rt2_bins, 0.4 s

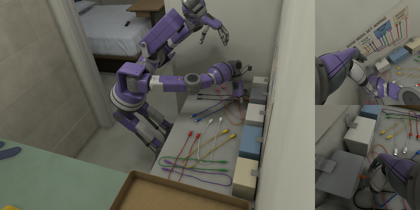R 647 84 58, 39 37 -85, -7 -90 -42, 10, tips 17 29 107, 18 65 108, 6 44 74, -10 40 66. L 482 -54 482, 0 0 -100, -100 0 0, 96, tips 15 12 123, 21 -106 124, 4 -106 125, -13 -107 122. Base. Camera 724 -1151 1015, -38 69 -62, 91 38 -15

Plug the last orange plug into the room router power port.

0 111 125 153 115 129 179 226 128 128 128 128 128 128 128 128 128 128 128 128 128 128 128 128 128 128 0 128 128 128 128 128 128 128 128 128 128 128 128 128 128 128
